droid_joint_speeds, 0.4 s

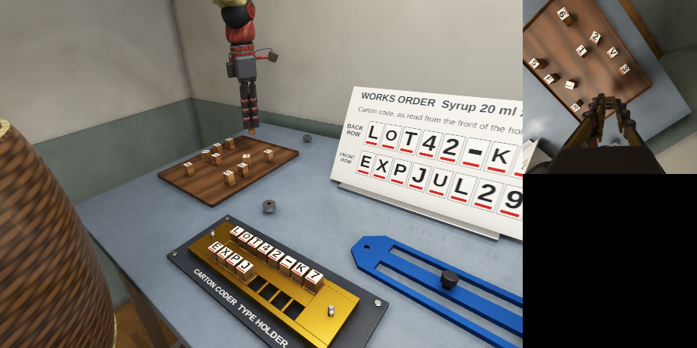R joints 11 44 33 60 0 43 -131, 722 -133 104, 0 0 -100, 87 50 0, 19. Torso joints 414. Base. Camera -24 -451 370, 81 33 -49, 32 -94 -9

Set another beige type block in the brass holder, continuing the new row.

[0.18, -0.43, 0.26, 0.49, 0.01, -0.31, 1.43, 0.91, 0.000, 0.000, 0.000, 0.000]
